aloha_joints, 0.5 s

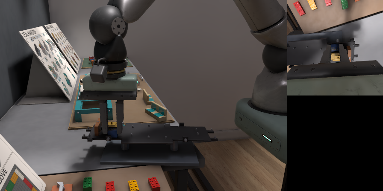R joints 2 35 24 98 -17 51 -49, 556 140 77, 0 0 -100, 98 -21 0, 21. Torso joints 457. Base. Camera 581 687 323, -17 -94 -30, -98 17 0
[0.037, 0.606, 0.412, 1.712, -0.302, 0.887, -0.861, 0.19, 0.457, 0.000, 0.000, 0.000]

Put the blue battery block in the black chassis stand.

[0.036, 0.609, 0.411, 1.715, -0.304, 0.881, -0.860, 0.33, 0.457, 0.000, 0.000, 0.000]
